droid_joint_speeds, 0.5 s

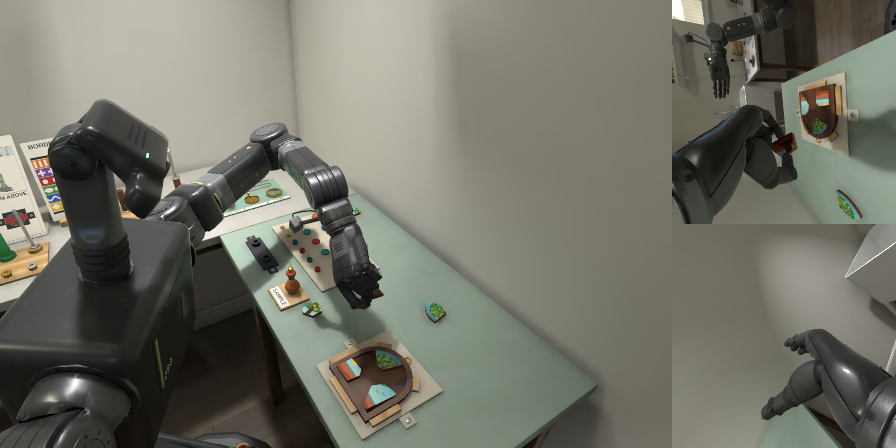R joints 25 25 36 130 -114 68 -103, 476 -324 259, 55 83 9, 83 -56 0, 96, tips 15 -12 123, 21 106 124, 4 106 125, -13 107 122, -28 104 102. L joints 114 58 -91 128 97 -48 -50, 444 101 146, 63 -10 -77, 28 95 10, 15, tips 17 -26 107, 17 -66 108, 6 -45 63, -10 -42 56, -22 -42 51. Torso joints 185. Base. Camera 357 -440 678, 3 83 -56, 100 -5 -2

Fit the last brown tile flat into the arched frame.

[-0.01, -0.01, 0.00, 0.00, 0.00, 0.00, -0.01, 0.00, 0.000, 0.000, 0.000, 0.000, 0.000, 0.000, 0.000, 0.000, 0.000, 0.000, 0.000, 0.000, 0.000, 0.000, 0.000, -0.22, -0.97, 0.00, -0.99, 0.88, -0.91, -0.83, 1.00, 0.000, 0.000, 0.000, 0.000, 0.000, 0.000, 0.000, 0.000, 0.000, 0.000, 0.000, 0.000, 0.000, 0.000, 0.000, 0.003, 0.000, 0.000, 0.000]
